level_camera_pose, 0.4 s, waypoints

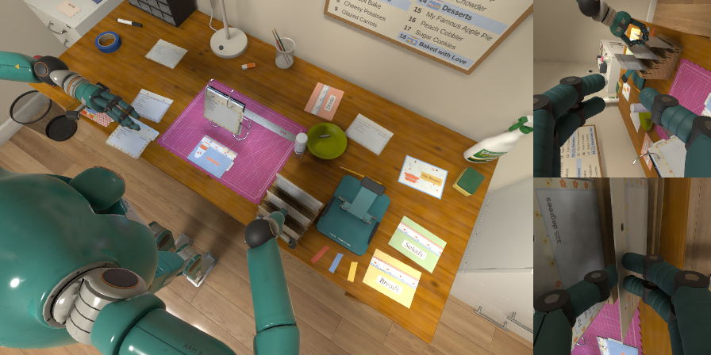R 26 818 152, 21 93 30, -55 37 -75, 0, tips 0 -8 145, 12 8 146, -12 7 146. L -366 594 379, 83 28 -48, -29 95 6, 30, tips 0 24 146, 12 -23 147, -12 -23 147. Base. Camera 948, -1 94 35, 100 1 0
R506705288521593530445537425000t500500500i500500500m500500500 L409649345583528452471595506030t500500500i500500500m500500500 B500500500

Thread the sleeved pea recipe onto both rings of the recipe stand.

R507703288519594527444534424000t500510496i500492497m500492497
